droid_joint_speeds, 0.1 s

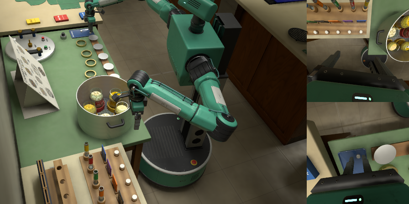R joints 90 72 -113 65 -80 69 -20, 553 -696 39, 0 0 -100, -19 98 0, 26. L joints 142 77 -122 113 107 -103 35, 454 443 345, 0 0 -100, -1 -100 0, 110. Torso joints 587. Base. Camera 698 1337 1392, -24 -66 -71, -97 22 12

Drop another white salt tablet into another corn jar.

[0.00, 0.00, 0.00, 0.03, -0.01, 0.00, 0.03, 0.76, 0.00, 0.00, 0.00, 0.00, 0.00, 0.00, 0.00, 0.00, 0.000, 0.000, 0.000, 0.00]
